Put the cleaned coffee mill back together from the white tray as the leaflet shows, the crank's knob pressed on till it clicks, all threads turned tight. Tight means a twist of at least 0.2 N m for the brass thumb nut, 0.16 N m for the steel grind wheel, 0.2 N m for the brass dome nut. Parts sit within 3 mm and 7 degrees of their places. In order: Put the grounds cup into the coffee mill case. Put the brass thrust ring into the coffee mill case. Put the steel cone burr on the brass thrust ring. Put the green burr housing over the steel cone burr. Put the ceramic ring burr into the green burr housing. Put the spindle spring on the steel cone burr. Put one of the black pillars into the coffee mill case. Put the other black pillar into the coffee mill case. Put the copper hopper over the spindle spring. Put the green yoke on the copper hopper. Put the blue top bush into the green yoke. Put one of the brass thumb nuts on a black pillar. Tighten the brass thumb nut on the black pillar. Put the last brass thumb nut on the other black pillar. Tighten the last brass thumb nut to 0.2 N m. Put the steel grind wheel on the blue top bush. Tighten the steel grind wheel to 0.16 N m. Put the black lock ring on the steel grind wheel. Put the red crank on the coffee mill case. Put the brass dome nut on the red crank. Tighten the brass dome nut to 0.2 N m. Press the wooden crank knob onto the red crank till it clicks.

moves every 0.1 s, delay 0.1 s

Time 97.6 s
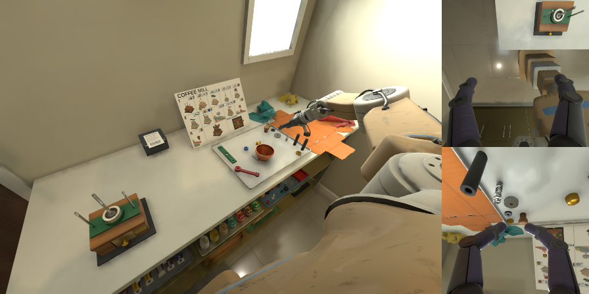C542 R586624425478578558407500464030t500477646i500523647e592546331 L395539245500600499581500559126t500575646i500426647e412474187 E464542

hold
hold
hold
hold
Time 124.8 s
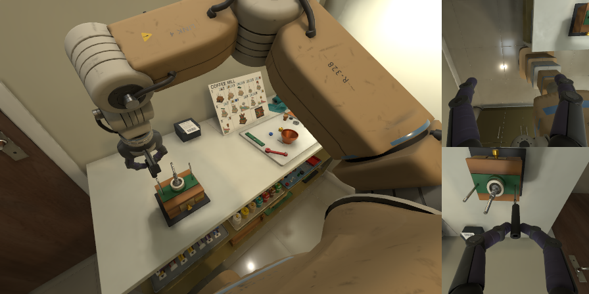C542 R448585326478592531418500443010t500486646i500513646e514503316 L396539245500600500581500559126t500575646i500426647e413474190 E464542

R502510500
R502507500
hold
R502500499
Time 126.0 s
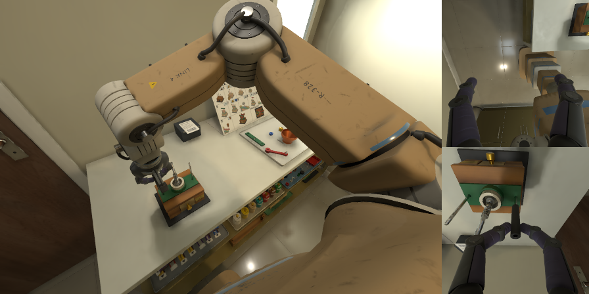C542 R449603326478592531418500443010t500486646i500513646e510512318 L396539245500600500581500559126t500575646i500426647e413474190 E464542

R502520499t500509497i500487495
R501511499t500511496i500485494
R501505499
hold
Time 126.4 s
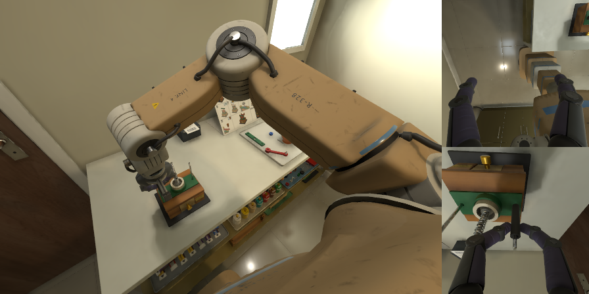C542 R449611326478592532418500443010t500486646i500513646e508518320 L396539245500600500581500559126t500575646i500426647e413474190 E464542

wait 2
Rt500505498i500492497
Rt500501500i500499500
Rt500498500i500502500
Rt500496500i500504500
Rt500491499i500509499
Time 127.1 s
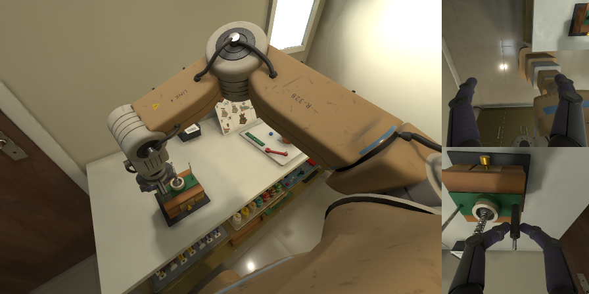C542 R449611326478592531418500443014t500484647i500514647e507518320 L396539245500600500581500559126t500575646i500426647e413474190 E464542

Rt500491499i500509500
Rt500495500i500506500
hold
R505496496
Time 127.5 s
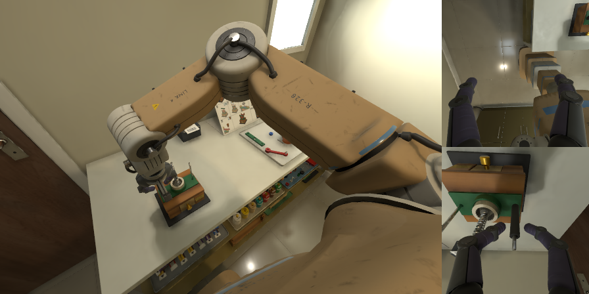C542 R449611326478592531418500443030t500476646i500523646e507519320 L396539245500600500581500559126t500575646i500426647e413474190 E464542

R511492487
R523491485500501500500
R538494491500503500500e517488510
R550497505500505500500e526490517
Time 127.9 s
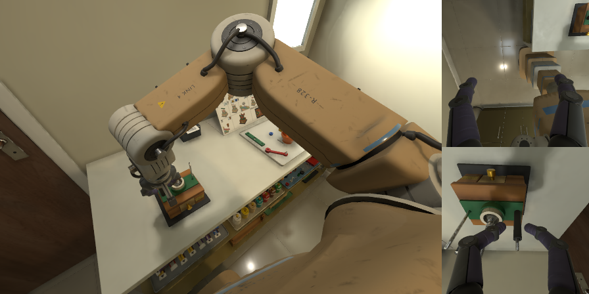C542 R455609321478592532417499444030t500476646i500523646e509516320 L396539245500600500581500559126t500575646i500426647e413474190 E464542

R556500521500508500500e536494524
R557503531500509500500e543499527
R558503535500509499500e548501526
R558503534500509499500e552502523
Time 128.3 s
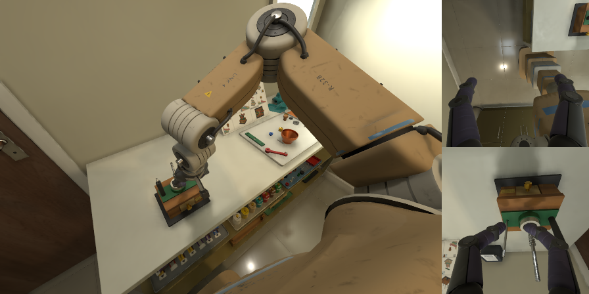C542 R477610330481592534412499453030t500476646i500523646e523513329 L395539245500600500581500559126t500575646i500426647e413474190 E464542

R557502533500509499500e554504519
R558502534500510499500e559506516
R557502534500509500500e564512512
R556503533500509500500e565519507
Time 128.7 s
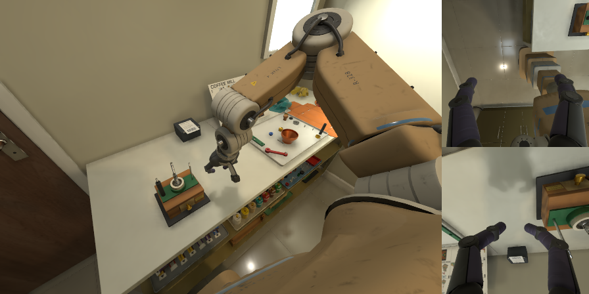C542 R501611345486592536406499465030t500476646i500523646e547515338 L395539245500600500581500559126t500575646i500426647e413474190 E464542

R557503534501509499500
R557502534501509499500
R556501534501509500500e561523488
R555502532500509500500e555525484
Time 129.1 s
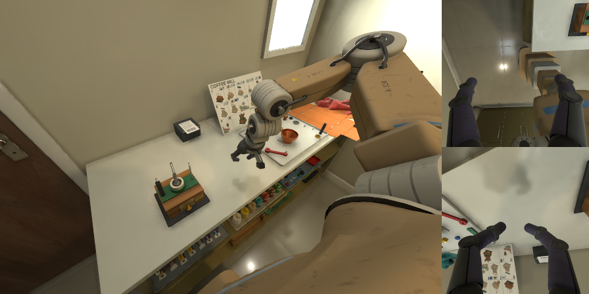C542 R525613359490592538403499476030t500476646i500523646e575522338 L395539245500600500581500559126t500575646i500426647e412474190 E464542

R557503533500509499500e550523480
R556502534501508499500e540522480
R556502534501508500500
R557502533501508500500
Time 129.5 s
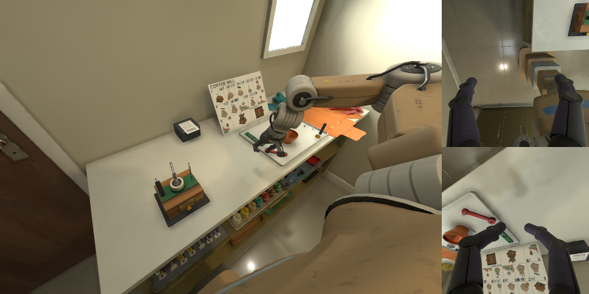C542 R548615374495592538401499488030t500476646i500523646e597533330 L395539245500600500581500559126t500575646i500426647e412474190 E464542

R556501533501507499500
R555501534501507499500
R555501534501508499500
R555501534501508499500
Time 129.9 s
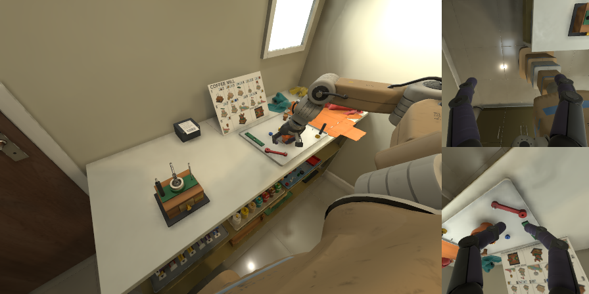C542 R572616388499593538400499499030t500476646i500523646e606539323 L395539245500600500581500559126t500575646i500426647e412474190 E464542

R554501534501507499500
R554501534501507499500
R554501535502507499500
R548499531502507499500
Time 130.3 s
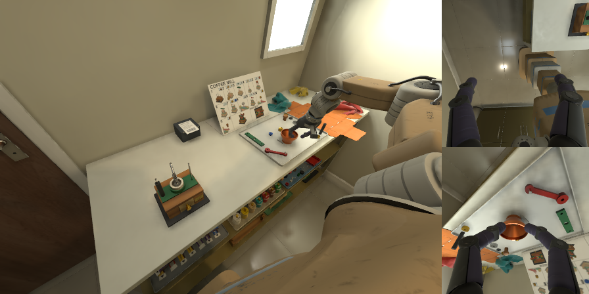C542 R596618403503593537400500510030t500476646i500523646e604539324 L395539245500600500581500559126t500575646i500426647e412474190 E464542

R536499524501505499500
R522498516501503500500
R508498507
hold
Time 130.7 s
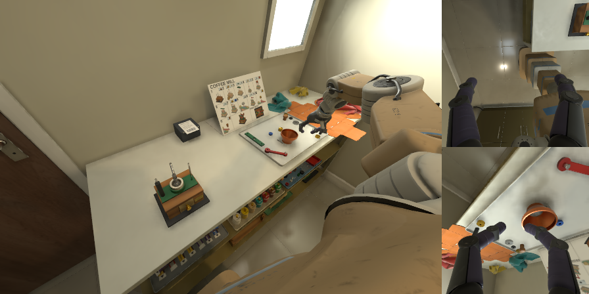C542 R610619411505592538401499516030t500476646i500523646e594540332 L395539245500600500581500559126t500575646i500426647e412474190 E464542

R498497499501500499500
hold
hold
hold
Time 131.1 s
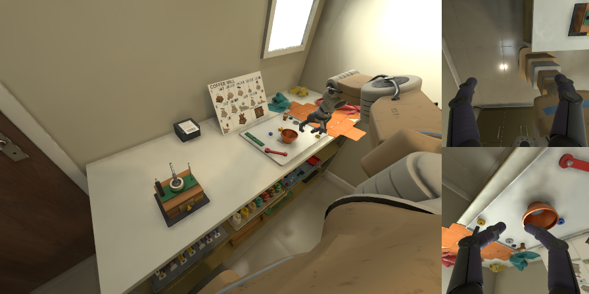C542 R610618412506592538401500516030t500476646i500523646e593540332 L395539245500600500581500559126t500575646i500426647e412474190 E464542

hold
hold
R498497497
hold
R498497497
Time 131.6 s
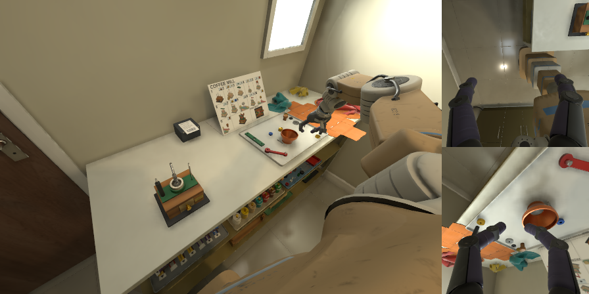C542 R609618412506592538401500516030t500476646i500523646e594540332 L395539245500600500581500559126t500575646i500426647e412474190 E464542

hold
hold
R500498498
B500496500
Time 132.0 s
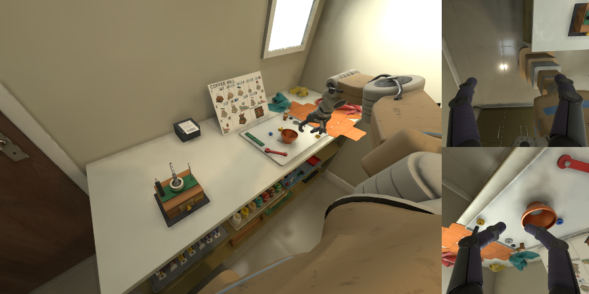C542 R609618411506592538401500516030t500476646i500523646e594540332 L395539245500600500581500559126t500575646i500426647e412474190 E464542

B500486500
B500473500
B500461501
B500452501
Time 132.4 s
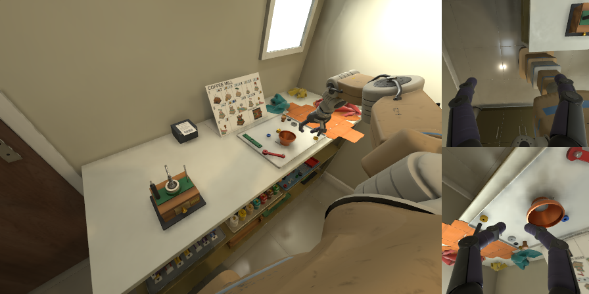C542 R610618412506592539401500516030t500476646i500523646e594540332 L395539245500600500581500559126t500575646i500426647e411474190 E464542

B500445501
B500441500
B501441500
B501445500
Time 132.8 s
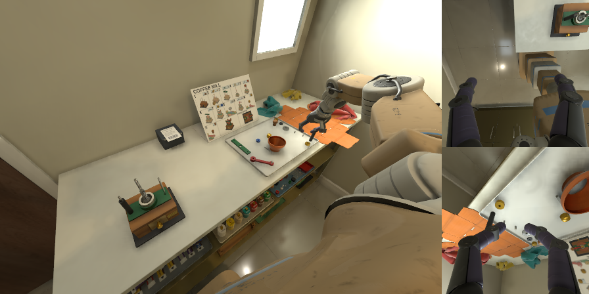C542 R609618411506592538401500516030t500476646i500523646e591540330 L395539245500600500581500559126t500575646i500426647e409474188 E464542

B500451501
B500460501
B500472500
B500485499
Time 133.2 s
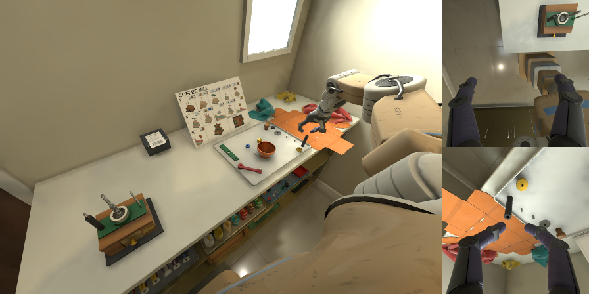C542 R608619411506592538401500516030t500476646i500523646e592539330 L395539244500600500581501559126t500575646i500426647e409474188 E464542

hold
hold
hold
hold
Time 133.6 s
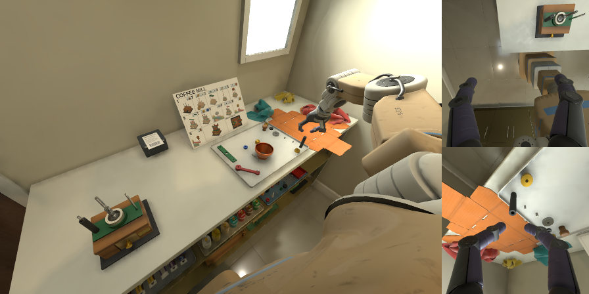C542 R609618411506592539401500516030t500476646i500523646e595539332 L395539245500600500581500559126t500575646i500426647e411474190 E464542

hold
hold
hold
R499499498
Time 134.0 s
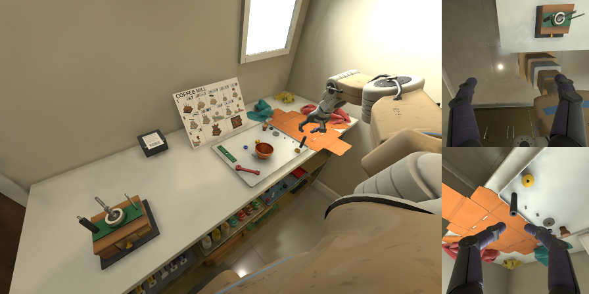C542 R609618411506592538401500516030t500476646i500523646e594540332 L395539245500600500581500559126t500575646i500426647e411474190 E464542

R502508499
R504519500
R503525500
R501525499
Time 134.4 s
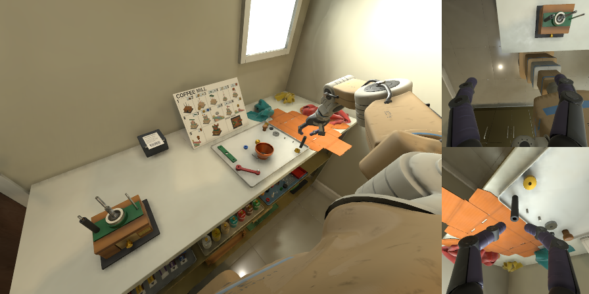C542 R610624412506592538401500516030t500476646i500523646e592542333 L395539245500600500581500559126t500575646i500426647e412474190 E464542

R500519498 L500499498
R500512497
R499505497
R499500498
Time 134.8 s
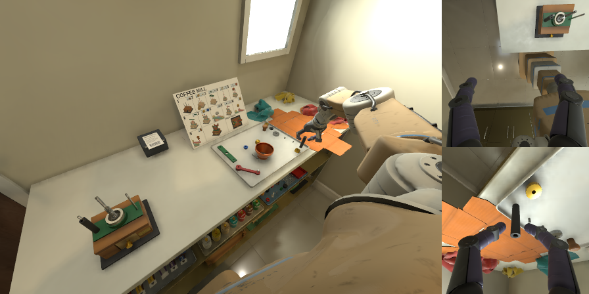C542 R611632412506592538401500516030t500476646i500523646e590548334 L395539245500600500581500559126t500575646i500426647e412474190 E464542

hold
hold
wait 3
R500497498
hold
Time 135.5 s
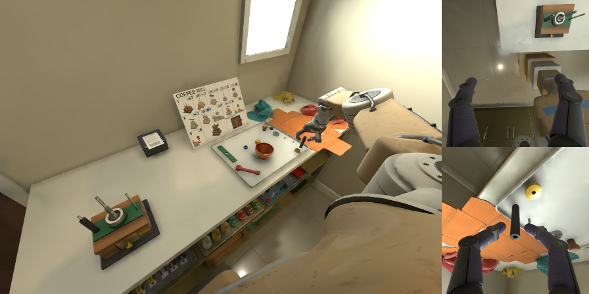C542 R610632412506592538401500516030t500476646i500523646e590548334 L395539245500600500581500559126t500575646i500426647e412474190 E464542

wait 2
Rt500512500i500489501
hold
Rt500508500i500492500
Rt500506498i500492497
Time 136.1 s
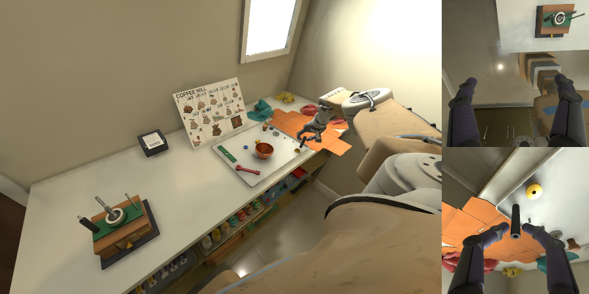C542 R611632412506592538401500516015t500485646i500516647e590548334 L395539245500600500581500559126t500575646i500426647e412474190 E464542

Rt500511495i500484492
Rt500516492i500476488
R500493498
R500484498t500513494i500482492
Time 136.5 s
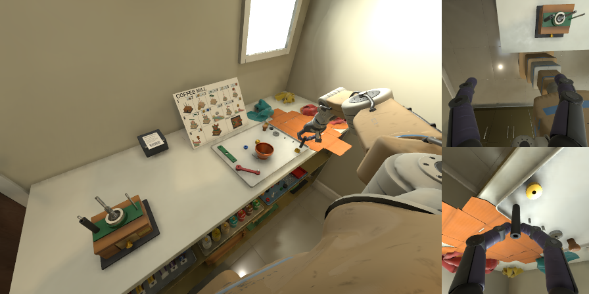C542 R611632412506592538401500516008t500488645i500512646e590548334 L395539245500600500581500559126t500575646i500426647e412474190 E464542

R496474496t500507498i500491497
R491468494500498500500t500505498i500493498
R477469488500494500500
R459477480500490500500t500508497i500490496
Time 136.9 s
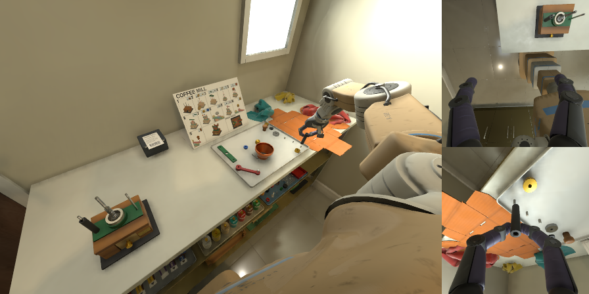C542 R609624411506592539401500515007t500488645i500512646e594542332 L395539245500600500581500559126t500575646i500426647e412474190 E464542

R445482474500486500500t500509496i500487494
R440484473500484500500t500511495i500485493
R440485473500484500500t500512495i500482492
R441486474499485501500t500513494i500481491
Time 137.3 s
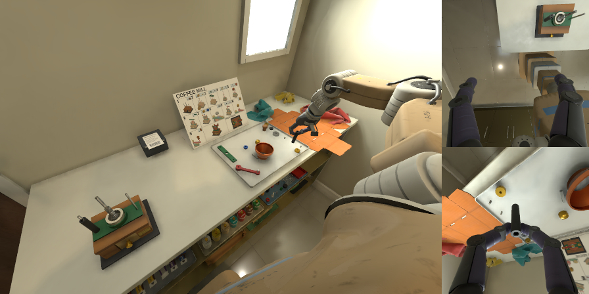C542 R589616403499592540400501497006t500489645i500511646e604539324 L395539245500600500581500559126t500575646i500426647e412474190 E464542

R440486473499485501500t500514493i500480490
R441486473499485501500i500479490e491492506
R440485473499484500500e487489510
R440485473499484500500e483488513
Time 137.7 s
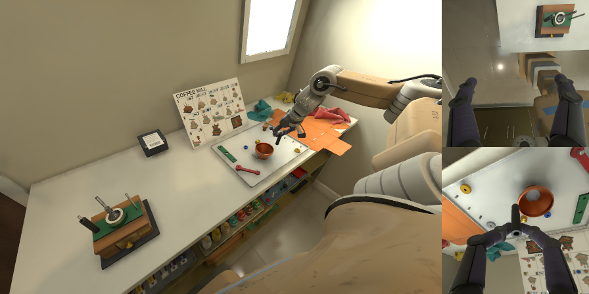C542 R564610393491592539403501476005t500490645i500511645e604538324 L395539245500600500581500559126t500575646i500426647e412474190 E464542

R440486473499484501500e480487514
R440486473499484501500e475486516
R440486472499484501500
R441486470499484500500t500511495i500483492
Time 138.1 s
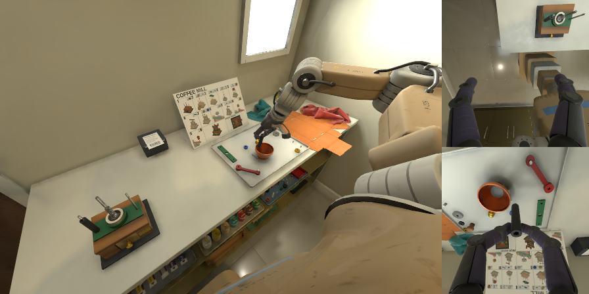C542 R540605382483592536411501455005t500490645i500511645e597532330 L395539245500600500581500559126t500575646i500426647e412474190 E464542

R442485469499485500500t500513494i500481491
R443485468499485501500t500511495i500483492
R444485467499486501500t500510496i500484492
R445485466500487500500t500509496i500485493e459482510
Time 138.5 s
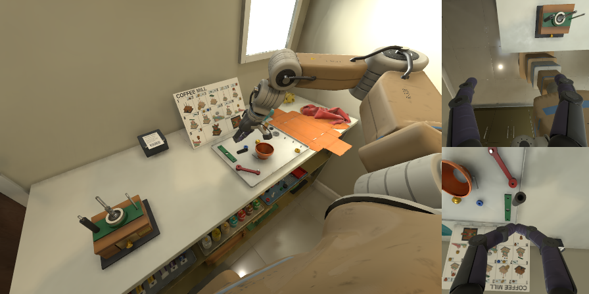C542 R516599370475592531423501436000t500494643i500506643e584527336 L395539245500600500581500559126t500575646i500426647e412474190 E464542

R447485465500487500500t500494503i500506503e456482507
R446485463500487500500t500500501i500498500e455484505
R448486463499488501500t500496502i500505502e456487502
R447485462500487501500i500503502e453485498
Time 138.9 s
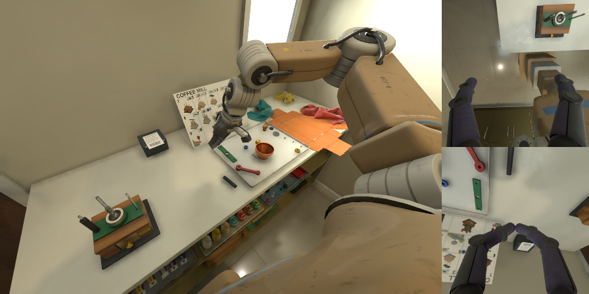C542 R493593356471592526436501423000t500491645i500507645e566520339 L395539245500600500581500559126t500575646i500426647e412474190 E464542

R464489473500491500500
R485494488500496500500
R499498497
hold
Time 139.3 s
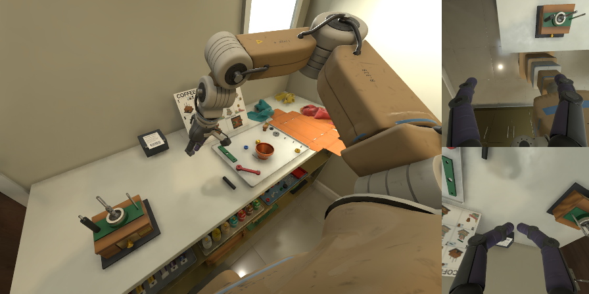C542 R478590345468592522446501416004t500490646i500510647e552515338 L396539245500600500581500559126t500575646i500426647e413474190 E464542

hold
hold
B500499500
B500491500
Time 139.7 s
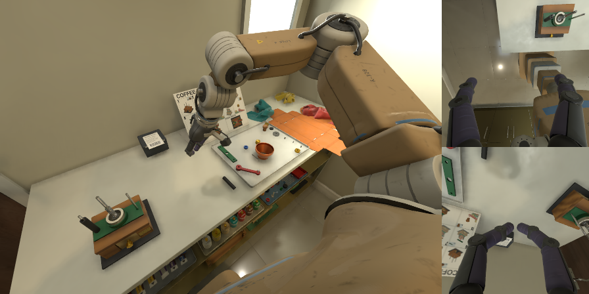C542 R478590345467592521446500416004t500489646i500510647e552515338 L396539245500600500581500559126t500575646i500426647e412474190 E464542

B500476500
B500461500
B500451500
B500448500
